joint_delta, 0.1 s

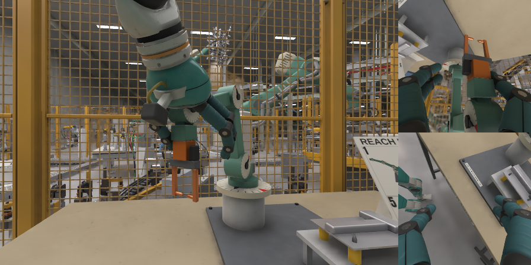R joints 21 83 -12 132 -83 54 -136, 366 -209 140, 25 59 -76, 96 -6 26, 109, tips 0 -64 145, 12 63 147, -12 63 147. L joints 136 65 -114 132 66 -61 11, 480 139 256, 66 -1 -75, 2 100 1, 85, tips 0 52 145, 12 -50 147, -12 -50 147. Torso joints 472. Base. Head 20 0. Camera 192 31 277, 94 34 0, 34 -94 0

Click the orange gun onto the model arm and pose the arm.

R498502503501502499500501t500501501i500500500m500500499 L517392536459570469565501t500500500i500500500m500500500 B500500500
